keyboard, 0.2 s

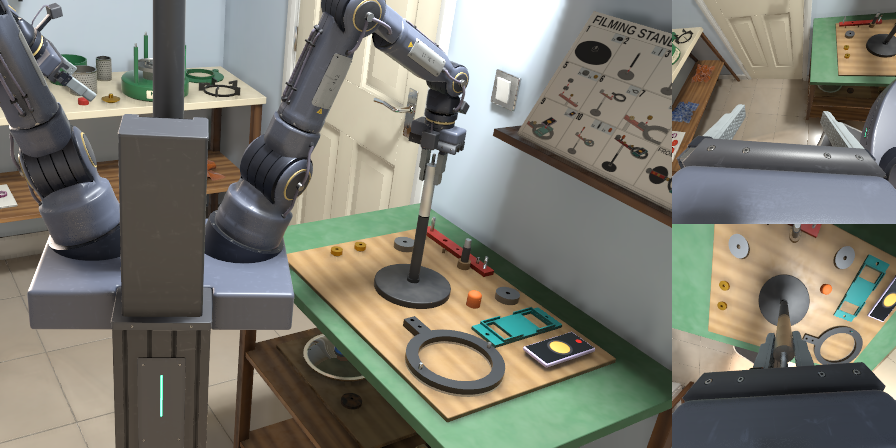R 273 640 1586, 0 100 0, 83 0 -56, 24. L -503 523 1653, 54 64 55, 57 20 -80, 110. Base. Camera 1717, 4 44 90, 99 -10 0

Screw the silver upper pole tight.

R> w1 e23 x24
